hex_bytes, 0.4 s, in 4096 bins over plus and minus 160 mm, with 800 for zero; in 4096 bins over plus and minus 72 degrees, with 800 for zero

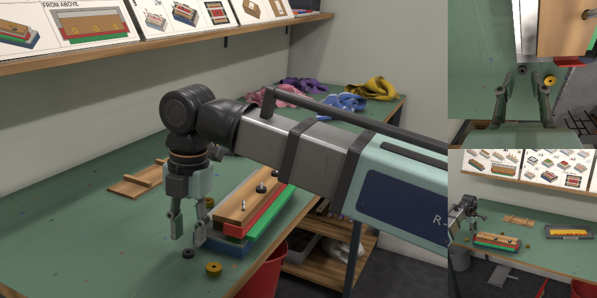R -49 422 675, 0 100 0, 90 0 -44, 34. Base. Camera 469, 1 36 93, 100 -3 0

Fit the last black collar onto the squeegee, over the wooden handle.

8017FF833800800800A51800800800
